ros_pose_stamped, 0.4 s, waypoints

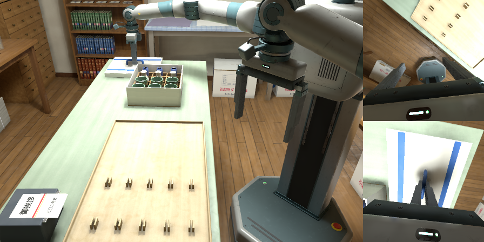R 218 -956 48, 0 0 -100, -71 -71 0, 11. L 550 66 257, 0 0 -100, 0 -100 0, 128. Base. Camera 1094 366 632, -58 -62 -53, -73 68 0
right_pose: {position: {x: 0.2178, y: -0.9563, z: 0.0479}, orientation: {x: 0.923, y: -0.384, z: 0.000, w: 0.001}}
right_gripper: {position: 0.0110}
left_pose: {position: {x: 0.5498, y: 0.0663, z: 0.2570}, orientation: {x: -1.000, y: 0.000, z: 0.001, w: 0.001}}
left_gripper: {position: 0.1280}
base: {forward: 0.0000, left: 0.0000, turn_left: 0.000}

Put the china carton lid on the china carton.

right_pose: {position: {x: 0.2180, y: -0.9543, z: 0.1429}, orientation: {x: 0.925, y: -0.380, z: 0.000, w: 0.000}}
right_gripper: {position: 0.0000}
left_pose: {position: {x: 0.5498, y: 0.0666, z: 0.2568}, orientation: {x: -1.000, y: 0.000, z: 0.001, w: 0.001}}
base: {forward: 0.0001, left: 0.0001, turn_left: 0.000}
